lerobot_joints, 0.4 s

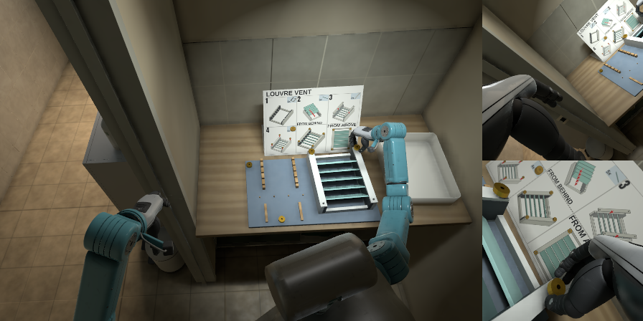R joints 40 52 21 70 49 -85 -25, 510 -631 97, -1 0 -100, 100 -8 -1, 29, tips 15 25 124, 21 69 126, 4 68 125. L joints 140 44 -65 85 108 -106 20, 434 217 509, 0 0 -100, -82 57 0, 96, tips 15 12 123, 21 -106 124, 4 -106 125. Torso joints 226. Base. Camera 54 206 1216, 50 -29 -82, -55 -84 -4
{"right_j1.pos": 40.0, "right_j2.pos": 52.4, "right_j3.pos": 21.1, "right_j4.pos": 70.4, "right_j5.pos": 48.9, "right_j6.pos": -85.4, "right_j7.pos": -24.6, "right_grip.pos": 30, "right_thumb_x.pos": 14.6, "right_thumb_y.pos": 24.8, "right_thumb_z.pos": 124.5, "right_index_x.pos": 21.5, "right_index_y.pos": 68.7, "right_index_z.pos": 125.5, "right_middle_x.pos": 3.9, "right_middle_y.pos": 68.3, "right_middle_z.pos": 125.0, "left_j1.pos": 140.4, "left_j2.pos": 44.1, "left_j3.pos": -64.8, "left_j4.pos": 84.9, "left_j5.pos": 108.4, "left_j6.pos": -105.8, "left_j7.pos": 19.9, "left_grip.pos": 100, "left_thumb_x.pos": 15.2, "left_thumb_y.pos": 12.0, "left_thumb_z.pos": 123.1, "left_index_x.pos": 21.2, "left_index_y.pos": -105.7, "left_index_z.pos": 124.2, "left_middle_x.pos": 4.1, "left_middle_y.pos": -106.2, "left_middle_z.pos": 125.3, "t1.pos": 225.7, "forward.pos": 0.0, "left.pos": 0.0, "turn_left.pos": 0.0}

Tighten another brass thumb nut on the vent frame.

{"right_j1.pos": 62.6, "right_j2.pos": 55.9, "right_j3.pos": 7.1, "right_j4.pos": 40.6, "right_j5.pos": 60.9, "right_j6.pos": -92.8, "right_j7.pos": -66.7, "right_grip.pos": 25, "right_thumb_x.pos": 14.7, "right_thumb_y.pos": 27.3, "right_thumb_z.pos": 124.5, "right_index_x.pos": 21.4, "right_index_y.pos": 66.2, "right_index_z.pos": 125.6, "right_middle_x.pos": 3.9, "right_middle_y.pos": 67.3, "right_middle_z.pos": 125.0, "left_j1.pos": 140.4, "left_j2.pos": 44.0, "left_j3.pos": -64.8, "left_j4.pos": 84.9, "left_j5.pos": 108.4, "left_j6.pos": -105.9, "left_j7.pos": 19.9, "left_grip.pos": 100, "left_thumb_x.pos": 15.2, "left_thumb_y.pos": 12.0, "left_thumb_z.pos": 123.1, "left_index_x.pos": 21.2, "left_index_y.pos": -105.7, "left_index_z.pos": 124.2, "left_middle_x.pos": 4.1, "left_middle_y.pos": -106.2, "left_middle_z.pos": 125.3, "t1.pos": 225.7, "forward.pos": 0.0, "left.pos": 0.1, "turn_left.pos": 0.0}
